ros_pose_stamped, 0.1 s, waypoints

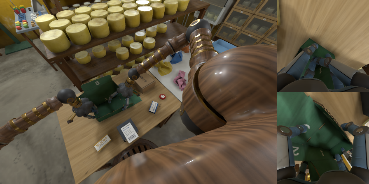R 522 -122 62, 4 51 -86, 6 86 51, 147, tips 0 -82 178, 88 0 179, 0 85 179, -90 0 178. L 530 111 70, 1 -9 -100, 18 98 -9, 0, tips 0 -30 157, 32 -5 189, 3 -32 189, -31 -3 189. Base. Camera 90 -36 815, 46 -29 -84, -53 -85 0
right_pose: {position: {x: 0.5221, y: -0.1217, z: 0.0616}, orientation: {x: 0.033, y: 0.964, z: 0.265, w: 0.009}}
right_gripper: {position: 0.1475}
right_thumb: {thumb_x: 0.0000, thumb_y: -0.0819, thumb_z: 0.1784}
right_index: {index_x: 0.0880, index_y: -0.0001, index_z: 0.1788}
right_middle: {middle_x: -0.0001, middle_y: 0.0852, middle_z: 0.1792}
right_ring: {ring_x: -0.0896, ring_y: -0.0003, ring_z: 0.1783}
left_pose: {position: {x: 0.5298, y: 0.1114, z: 0.0698}, orientation: {x: 0.092, y: 0.995, z: -0.046, w: 0.009}}
left_gripper: {position: 0.0000}
left_thumb: {thumb_x: 0.0000, thumb_y: -0.0300, thumb_z: 0.1567}
left_index: {index_x: 0.0320, index_y: -0.0052, index_z: 0.1895}
left_middle: {middle_x: 0.0031, middle_y: -0.0315, middle_z: 0.1887}
left_ring: {ring_x: -0.0307, ring_y: -0.0033, ring_z: 0.1886}
base: {forward: 0.0000, left: 0.0000, turn_left: 0.000}

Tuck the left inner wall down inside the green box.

right_pose: {position: {x: 0.5219, y: -0.1189, z: 0.0553}, orientation: {x: 0.030, y: 0.958, z: 0.287, w: 0.007}}
right_gripper: {position: 0.1521}
right_thumb: {thumb_x: 0.0000, thumb_y: -0.0867, thumb_z: 0.1789}
right_index: {index_x: 0.0858, index_y: -0.0001, index_z: 0.1793}
right_middle: {middle_x: 0.0000, middle_y: 0.0848, middle_z: 0.1792}
right_ring: {ring_x: -0.0843, ring_y: 0.0001, ring_z: 0.1788}
left_pose: {position: {x: 0.5283, y: 0.1052, z: 0.0498}, orientation: {x: 0.071, y: 0.997, z: -0.036, w: -0.003}}
left_thumb: {thumb_x: 0.0000, thumb_y: -0.0266, thumb_z: 0.1584}
left_index: {index_x: 0.0321, index_y: -0.0051, index_z: 0.1895}
left_middle: {middle_x: 0.0208, middle_y: 0.0070, middle_z: 0.1672}
left_ring: {ring_x: -0.0603, ring_y: -0.0394, ring_z: 0.1866}
base: {forward: 0.0002, left: 0.0001, turn_left: 0.000}
